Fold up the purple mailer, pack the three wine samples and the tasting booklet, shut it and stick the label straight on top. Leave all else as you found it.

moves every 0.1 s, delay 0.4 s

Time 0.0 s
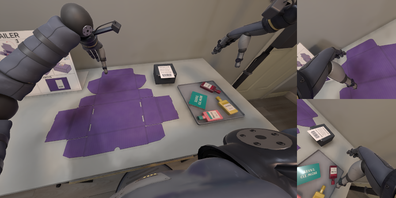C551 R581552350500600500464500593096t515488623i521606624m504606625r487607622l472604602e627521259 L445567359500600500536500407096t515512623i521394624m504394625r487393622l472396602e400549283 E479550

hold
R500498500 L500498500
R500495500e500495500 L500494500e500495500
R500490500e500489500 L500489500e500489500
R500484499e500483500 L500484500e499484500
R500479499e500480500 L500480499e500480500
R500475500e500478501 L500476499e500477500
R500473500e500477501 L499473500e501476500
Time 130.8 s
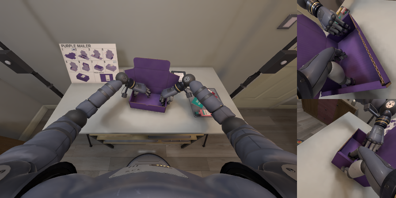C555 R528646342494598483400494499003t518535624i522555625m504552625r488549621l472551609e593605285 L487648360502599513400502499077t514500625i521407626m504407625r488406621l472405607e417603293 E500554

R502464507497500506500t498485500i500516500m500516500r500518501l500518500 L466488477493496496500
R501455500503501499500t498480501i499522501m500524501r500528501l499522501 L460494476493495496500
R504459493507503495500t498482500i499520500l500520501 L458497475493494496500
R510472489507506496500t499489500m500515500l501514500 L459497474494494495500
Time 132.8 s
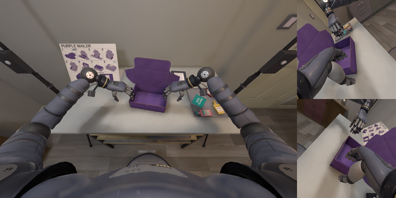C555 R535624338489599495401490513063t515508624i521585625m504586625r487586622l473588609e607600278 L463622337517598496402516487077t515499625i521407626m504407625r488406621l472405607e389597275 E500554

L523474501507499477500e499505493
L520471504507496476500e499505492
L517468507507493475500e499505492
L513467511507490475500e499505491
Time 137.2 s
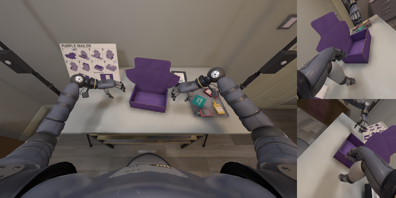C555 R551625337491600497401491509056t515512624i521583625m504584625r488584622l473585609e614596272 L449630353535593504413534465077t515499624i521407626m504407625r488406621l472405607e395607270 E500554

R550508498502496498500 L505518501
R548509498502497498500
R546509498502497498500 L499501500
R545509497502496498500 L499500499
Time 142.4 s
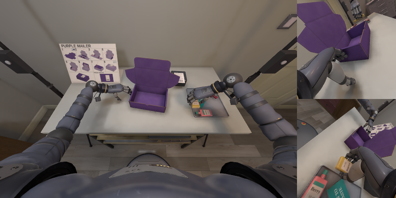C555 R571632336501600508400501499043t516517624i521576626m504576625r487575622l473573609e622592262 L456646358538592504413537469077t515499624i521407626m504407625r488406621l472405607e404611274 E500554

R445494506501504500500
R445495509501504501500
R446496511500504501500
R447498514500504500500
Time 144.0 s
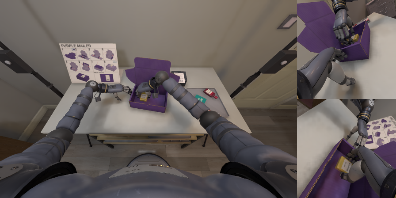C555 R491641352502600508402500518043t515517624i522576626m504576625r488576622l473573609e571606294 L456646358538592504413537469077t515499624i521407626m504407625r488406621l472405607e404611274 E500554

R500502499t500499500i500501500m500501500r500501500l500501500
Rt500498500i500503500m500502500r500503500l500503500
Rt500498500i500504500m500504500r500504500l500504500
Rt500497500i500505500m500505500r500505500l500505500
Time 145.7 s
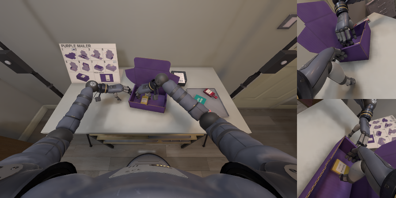C555 R491639352501600509402500518056t515512624i521583625m504581626r488582622l472583610e571608293 L456646358538592504413537469077t515499624i521407625m504407625r488406621l472405607e404611274 E500554

R539499495498519501500
R540501495499519501500 Li500500501
R539500495499519501500l500501500
R539500496498519501500
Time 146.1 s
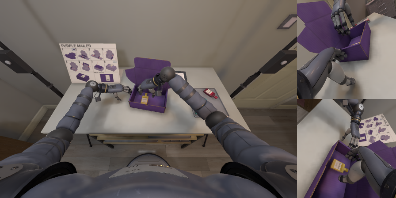C555 R499627349502600508405499531066t514506624i521588626m504588626r488589622l473589609e577605293 L456646358538592504413537469077t515499624i521407625m504407625r488406621l472405607e404611274 E500554

R540501496498519501500
R540501495499519501500
R539500495499519501500
R539500495498519501500
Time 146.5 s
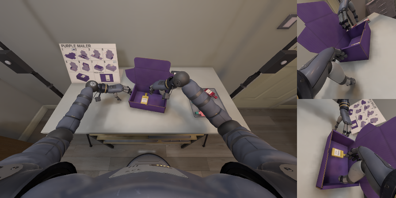C555 R515627346502600505418498557067t514506624i521588626m504588626r488589622l473590609e589608284 L456646358538592504413537469078t515499624i521407626m504407625r488406621l472405607e404611274 E500554

R539501496498520501500
R539501498499520500500
R539501500499519500500
R539501502499519501500
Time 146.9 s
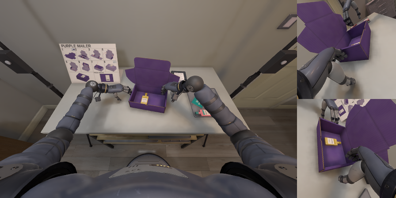C555 R532627345501600503437498578067t514506624i521588626m504588626r488589622l473591609e600609274 L456646358538592504413537469077t515499624i521407626m504407625r488406621l472405607e404611274 E500554

R538502504499519501500
R537503506500519501500
R537503508500519501500
R536503510500519501500
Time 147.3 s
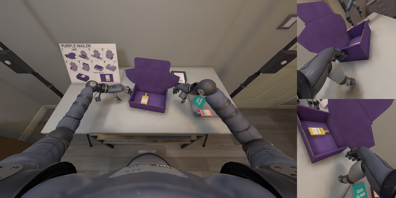C555 R549628344500600501463499593067t514506624i521588626m504588626r488589622l473591609e608607265 L456646358538592504413537469077t515499624i521407626m504407625r488406621l472405607e404611274 E500554

R536504513500519501500
R535504515500519501500
R535504516500519502500
R535504517501519501500
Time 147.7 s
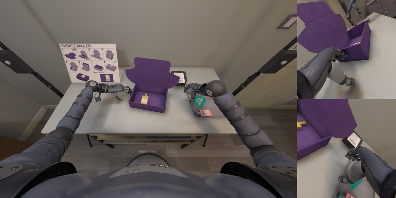C555 R565629347498600501491499600067t514506624i521588626m504588626r488589622l473591609e612606259 L456646358538592504413537469077t515499625i521407626m504407625r488406621l472405607e404611274 E500554

R534504518501519501500
R534504518501519501500
R534504518501519501500
R535505518501519501500
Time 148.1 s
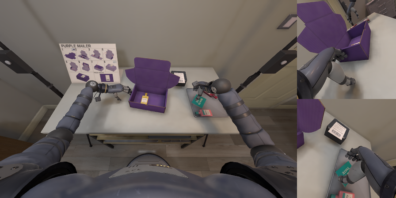C555 R581630353495600502519499598067t514506624i521588626m504588626r488589622l473591609e612607259 L456646358538592504413537469077t515499624i521407626m504407625r488406621l472405607e404611274 E500554

R534505517501519501500
R534504517500519501500
R534504518500519501500
R534504518501519501500
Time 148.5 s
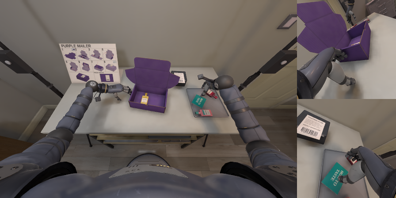C555 R595632362494600504546499589067t514506624i521588626m504588626r488589622l473591609e609607262 L456646358538592504413537469077t515499624i521407626m504407625r488406621l472405607e404611274 E500554

R532504516501517501500
R520503510501511501500
hold
hold
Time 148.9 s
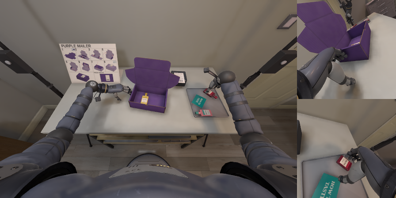C555 R610634369493600506569500572067t514506624i521588626m504588626r488589622l473591609e606607269 L456646358538592504413537469077t515499624i521407626m504407625r488406621l472405607e404611274 E500554

hold
R500515500
R501530501
R500530501
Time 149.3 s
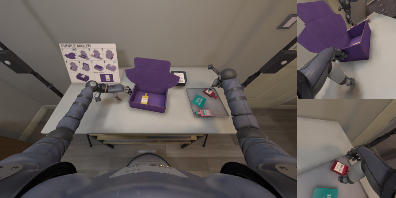C555 R617635373493599508578500562067t514506624i521588626m504588626r488589622l473591609e604605274 L456646358538592504413537469077t515499625i521407626m504407625r488406621l472405607e404611274 E500554

R500521501
R500516500
R500513499
R500508500
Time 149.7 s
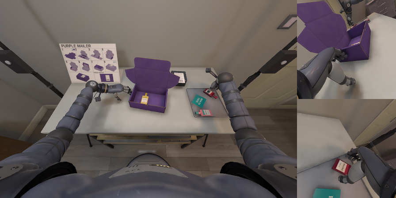C555 R617643373493599508578500562067t514506624i521588626m504588626r488589622l473591609e603607273 L456646358538592504413537469077t515499624i521407626m504407625r488406621l472405607e404611274 E500554

hold
hold
Rt501504500i500497500m500496500r500497500l500495500
Rt501505500i500496500m500495500r500496500
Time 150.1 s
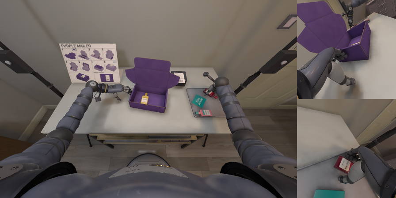C555 R618650373493599508578500562067t514506624i521588626m504588626r488589622l473591609e601609273 L456646358538592504413537469077t515499624i521407626m504407625r488406621l472405607e404611274 E500554

Ri500496500m500495500l500495500
Rt500505500i500496500m500495500r500496500l500495500
Rt500504500i500495500m500495500r500495500l500494500
Rt500504500i500495500m500495500l500494500
Rt500504500i500495500m500495500r500495500l500495500
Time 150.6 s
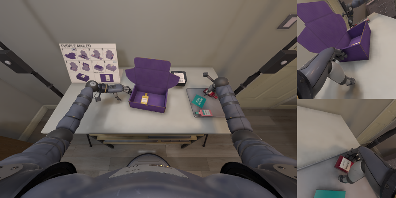C555 R617650374493599508578500562062t515508624i521586626m504585626r488587622l473586609e601609273 L456646358538592504413537469077t515499624i521407626m504407625r488406621l472405607e404611274 E500554

Rt500504500i500495500m500494500r500495500l500494500
Rt500504500i500495500m500494500r500495500l500494500
Rt500499500i500495500m500500499r500494499l500495500
Rt500504499i500498499m500498499r500493499l500498500
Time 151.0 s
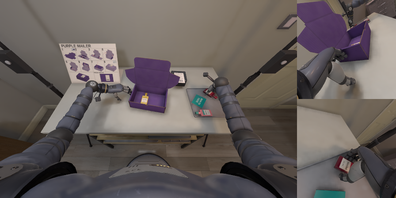C555 R617650374493599508578500562051t515513624i521580626m504580626r488582622l473579609e601609273 L456646358538592504413537469077t515499625i521407626m504407625r488406621l472405607e404611274 E500554

Rt500514498i500495499m500496499
Rt501524496i500492499m500494499r500498500
Rt501525495i500490498m500494498r500498500
Rt500525495i500488498m500492498r500497499l500499500
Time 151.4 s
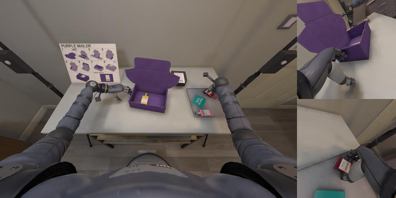C555 R618650374493599508578500562046t515514625i521576626m504576626r488575622l473573609e601609273 L456646358538592504413537469077t515499624i521407626m504407625r488406621l472405607e404611274 E500554

Ri500487498
hold
hold
hold
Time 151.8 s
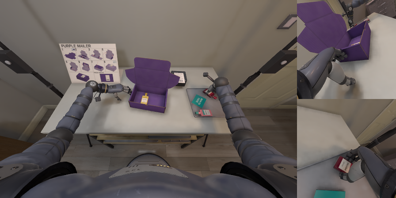C555 R618650374493599508578500562044t516517624i521576625m504575625r487574622l472572609e601609273 L456646358538592504413537469077t515499625i521407626m504407625r488406621l472405607e404611274 E500554

hold
R500489499
R499478499
R497469498500498500500
R492468496500494500500
R483477491500489500500
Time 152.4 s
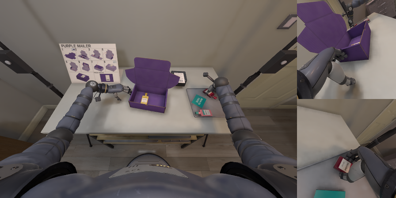C555 R617650374493599508578500562043t516516624i521575626m504575625r487574621l472572609e601609273 L456646358538592504413537469077t515499624i521407626m504407625r488406621l472405607e404611274 E500554

R475489487499484500500t498524494
R471494485499481500500e511500482
R471494485500480500500
R470495484500480500500
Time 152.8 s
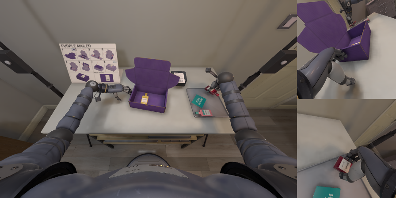C555 R616639373493599508576500565043t516516624i521575626m504575625r487574621l472572609e603607273 L456646358538592504413537469077t515499624i521407626m504407625r488406621l472405607e404611274 E500554

R470496484500481500500
R470496485500481501500
R470495485500480501500
R470495485500480500500
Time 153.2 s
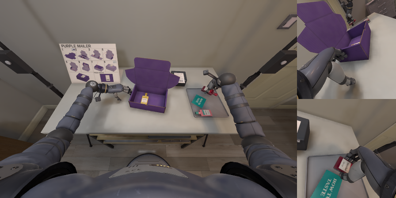C555 R604635367492599506556500583043t515516624i521575626m504575625r487574621l472572609e607607266 L456646358538592504413537469077t515499625i521407626m504407625r488406621l472405607e404611274 E500554

R470495484500481500500
R470495485500481501500
R470495485499480501500
R470495485499480500500
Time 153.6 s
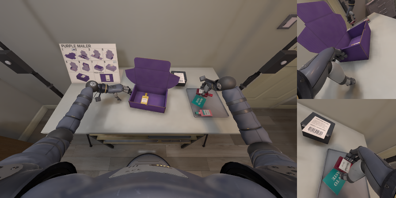C555 R591633360490599503530500595043t515516624i521575626m504575625r487574621l472572609e611607260 L456646358538592504413537469077t515499624i521407626m504407625r488406621l472405607e404611274 E500554

R470495485500481500500
R470495485500481501500
R470495485500481501500
R470495485500480500500
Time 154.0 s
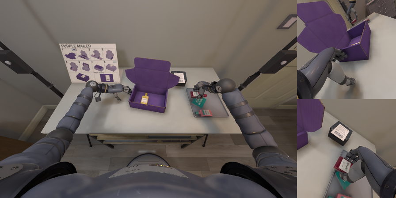C555 R578631353490599500501500600043t515516624i521575626m504575625r487574621l472572609e613606257 L456646358538592504413537469077t515499625i521407626m504407625r488406621l472405607e404611274 E500554

R470496486500480500500
R469496488500481500500
R468496491500481500500
R468497494500481500500
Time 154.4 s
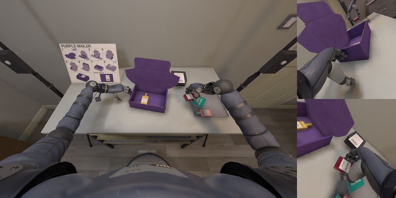C555 R565629346490599497472500596043t515516624i521575626m504575625r487574621l472572609e614605257 L456646358538592504413537469077t515499624i521407626m504407625r488406621l472405607e404611274 E500554

R467497498500481501500
R466498501499480501500
R466499503499480500500
R465499506500481500500
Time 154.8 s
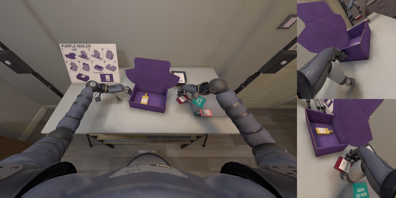C555 R552628341492600495446500584043t515516624i521575626m504575625r487574621l472572609e612605261 L456646358538592504413537469077t515499624i521407626m504407625r488406621l472405607e404611274 E500554

R464499508501481500500
R463500510500481501500
R464500512500481500500
R464501512500481500500
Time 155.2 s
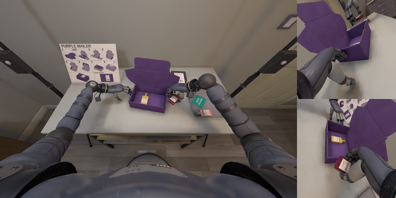C555 R537627341494599492424501564043t515516624i521575626m504575625r487574621l472572609e605606272 L456646358538592504412537469077t515499624i521407626m504407625r488406621l472405607e404611274 E500554

R466504511500482500500
R474517508500487501500
R484530505501492501500
R493542502501496500500
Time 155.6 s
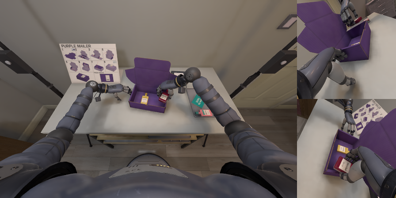C555 R522627345496599490408500540043t515516624i521575626m504575625r487574621l472572609e594605284 L456646358538593504412537469077t515499624i521407626m504407625r488406621l472405607e404611274 E500554

R498545501
R498537500500500500500
R494523501
R488510502
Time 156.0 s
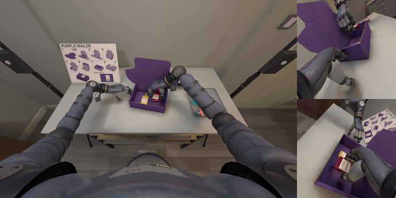C555 R511634348498599489402500520043t515516624i521575626m504575625r487574621l472572609e583605291 L456646358538592504413537469077t515499625i521407626m504407625r488406621l472405607e405611274 E500554

R484503503
R481500504
R481500504
R481500504
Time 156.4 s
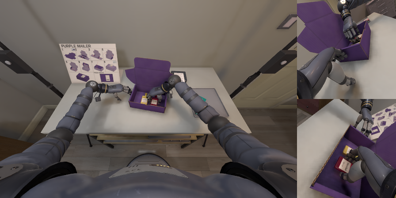C555 R509649349498599489402500519043t515516624i521575626m504575625r487574621l472572609e579609289 L456646358538592504413537469077t515499625i521407626m504407625r488406621l472405607e404611274 E500554

R483501504t499518497i499491498m501493498r501498500
R489500502t500506500i500497500m500498500r500499500
Rt500499500i500501500m500501500r500501500l500501500
R501500499t500498500i500502500m500502500r500502500l500503500
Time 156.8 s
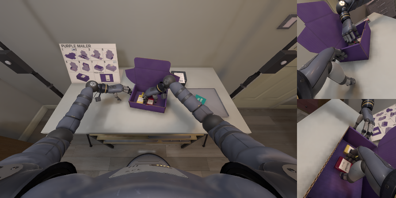C555 R501650350498599489402500519043t515516624i521575626m504575625r487574621l472572609e574609291 L456646358538592504413537469077t515499624i521407626m504407625r488406621l472405607e404611274 E500554

Rt500498500i500504500m500504500r500504500l500504500
Rt500497500i500504500m500504500r500505500l500505500
Ri500504500m500505500r500505500l501507500
Rt500499500r500504500l500506500
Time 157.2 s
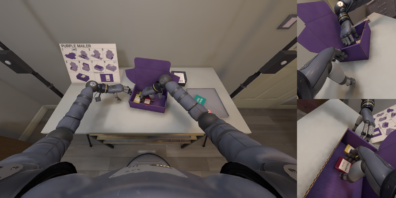C555 R497651351498599490402500519046t515515624i521575626m504575626r487574622l472572609e570608293 L456646358538592504413537469077t515499624i521407626m504407625r488406621l472405607e404611274 E500554

Rm500502500l500505500
Rl500503500
R500497500l500502500
R500480500
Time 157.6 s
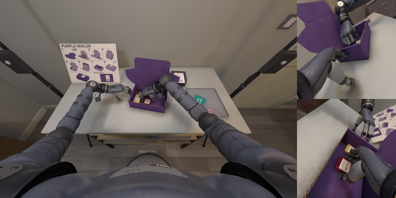C555 R497651351498599490402500519053t515512624i521580626m504580625r487580622l473578609e570609292 L456646358538592504413537469077t515499625i521407626m504407625r488406621l472405607e404611274 E500554

R500460500
R500451496
R501452491501500500500
R511468489503500501500
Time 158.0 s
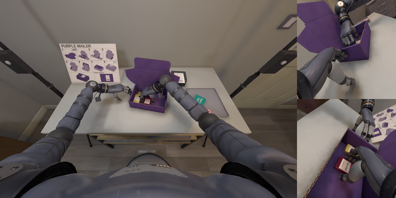C555 R497650351498599490402500519054t515512624i521581626m504581625r487582622l473583609e570609292 L456646358538592504413537469077t515499624i521407626m504407625r488406621l472405607e404611274 E500554

R522487490505500502500
R530502491506500503500
R532506492507500504500
R521506495505500502500
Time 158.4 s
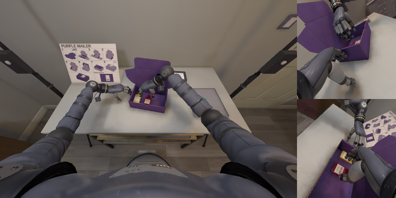C555 R497632349498600491402500519055t515512624i521581626m504581625r487582622l473584609e573604296 L456646358538592504413537469077t515499624i521407626m504407625r488406621l472405607e404611274 E500554

R508502498 Li500500499
hold
hold
Rt500501500
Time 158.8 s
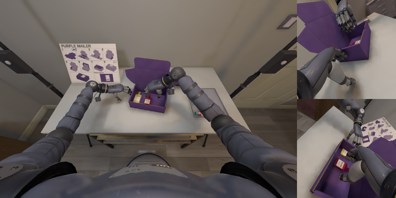C555 R508630346494600500402494519055t515512624i521581626m504581625r487582622l473584609e585607288 L456646358538592504413537469077t515499624i521407626m504407625r488406621l472405607e404611274 E500554

Rt513507501i501509499m500503501
Rt540527495i502528495m500521502r500510501l499503499
Rt553550479i504544486m500546495r498528498l496512497
Rt540566462i504546478m500561480r496547488l491527487
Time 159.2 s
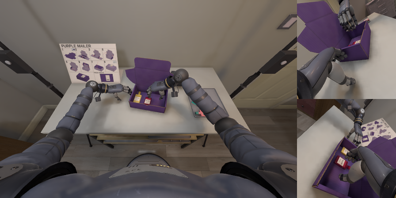C555 R510630345493600502402493519055t515512624i521581626m504581625r487582622l473584609e587607287 L456646358538592504413537469077t515499624i521407625m504407625r488406621l472405607e405611274 E500554

Rt500569454i504534478m501549475r496549477l489533480
R500500500t485547467r497533479l492523483
Rt486522483i501507493m500509491l496511490
Rt493507495i500503496r499506494l499504495
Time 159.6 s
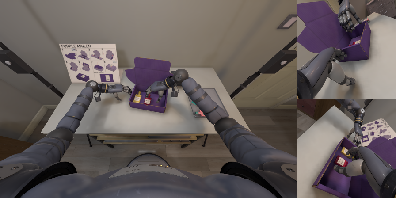C555 R510630345494600501402493519056t554535620i523608621m504604628r487594623l471588608e587607287 L456646358538592504413537469077t515499625i521407625m504407625r488406621l472405607e404611274 E500554

R500503500t497501500m500501499l499503496
R496521504
R491541508
R489550509
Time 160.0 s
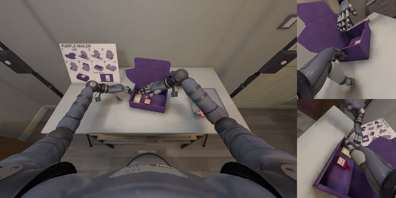C555 R510630346494600501402493519030t558603575i527642599m505652603r483642600l461620589e586607287 L456646358538592504413537469077t515499624i521407625m504407625r488406621l472405607e404611274 E500554

R491547508
R494534505
R498520501
R502509499
